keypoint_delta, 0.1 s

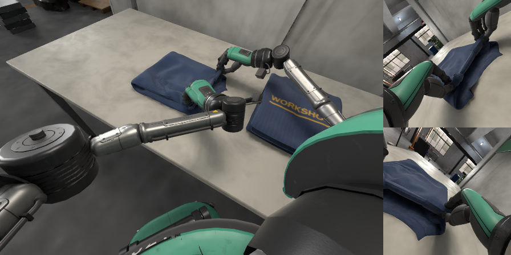R 148 389 548, -40 88 25, -75 -47 47, 1, tips 15 37 124, 21 54 126, 2 52 127, -13 47 122, -28 49 109. L 46 391 373, -19 91 37, 40 42 -82, 0, tips 18 -38 125, 21 -52 126, 9 -51 126, -13 -48 122, -28 -49 109. Base. Head -25 48. Camera 443, 6 83 55, 100 -7 0

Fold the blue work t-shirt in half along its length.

R503508498497498501504503497t506539479i498477489m502486491r500500500l500500500 L503508497501500502501499502t503462479i498523489m496513493r500500500l500500500 B500500500
